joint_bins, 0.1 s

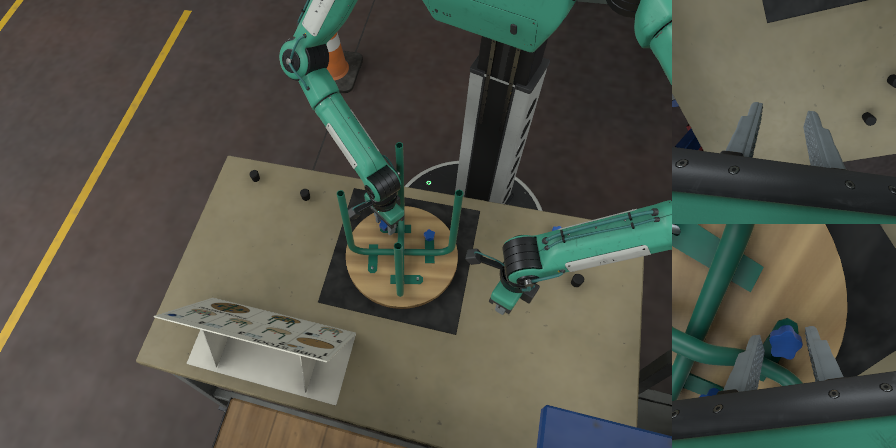R joints 27 25 -84 83 -148 64 87, 382 -102 47, 1 0 -100, -32 -95 0, 42. L joints 69 51 -106 101 70 -62 -38, 509 289 267, -1 -1 -100, -100 7 1, 42. Torso joints 920. Base. Camera 1001 336 1431, -35 -35 -87, -55 83 -12

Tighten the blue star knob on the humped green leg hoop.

136 128 117 128 133 123 93 98 128 128 128 128 128 128 128 98 128 128 128 128
